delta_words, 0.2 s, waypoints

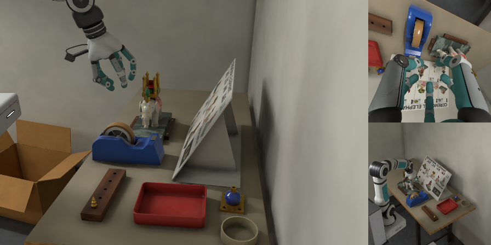R -189 302 966, 32 93 18, 61 -35 71, 52, tips 0 -34 146, 32 -11 147, 20 27 146, -20 27 146, -32 -11 146. Camera 547, 1 41 91, 100 -1 0

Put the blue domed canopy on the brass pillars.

R left 10 down 2 near 51 tipaway 1 cw 6 tipright 1 close 1t500500500i500500500m500500500r500500500l500500500
